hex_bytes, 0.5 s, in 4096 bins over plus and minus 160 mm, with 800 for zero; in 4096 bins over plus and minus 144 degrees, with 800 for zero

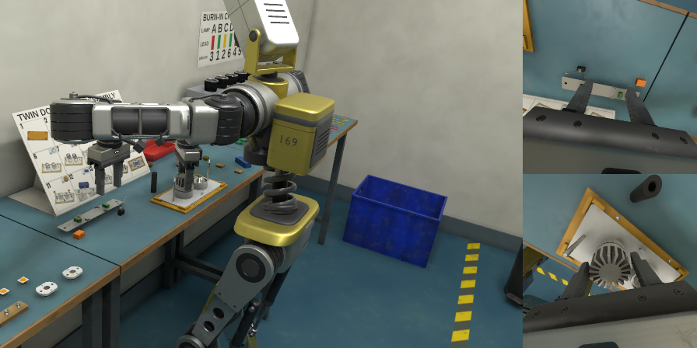R -160 653 1429, 0 100 0, -40 0 92, 67. L -335 591 1208, -1 100 0, -43 0 -90, 54. Base. Camera 713, 5 38 92, 99 -13 0

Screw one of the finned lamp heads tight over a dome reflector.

8008008007FE80149964D800800800800800800817800800800
